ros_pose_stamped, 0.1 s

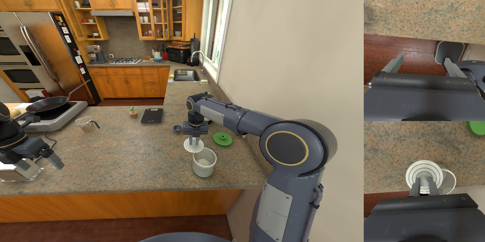R 482 -76 1075, 1 0 -100, 0 -100 0, 20. L 322 485 1142, 0 0 -100, 0 -100 0, 110. Base. Head -2 37. Camera 59 -1 1530, 80 -3 -60, -3 -100 0
right_pose: {position: {x: 0.4825, y: -0.0760, z: 1.0755}, orientation: {x: -1.000, y: 0.000, z: -0.003, w: 0.001}}
right_gripper: {position: 0.0205}
left_pose: {position: {x: 0.3218, y: 0.4852, z: 1.1421}, orientation: {x: 1.000, y: 0.000, z: -0.001, w: 0.001}}
left_gripper: {position: 0.1100}
base: {forward: 0.0000, left: 0.0000, turn_left: 0.000}
head: {pan: -0.031, tilt: 0.644}

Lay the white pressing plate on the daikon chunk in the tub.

right_pose: {position: {x: 0.4513, y: -0.1112, z: 1.0709}, orientation: {x: -1.000, y: 0.000, z: -0.001, w: 0.000}}
right_gripper: {position: 0.0128}
left_pose: {position: {x: 0.3217, y: 0.4853, z: 1.1421}, orientation: {x: 1.000, y: 0.000, z: 0.000, w: 0.001}}
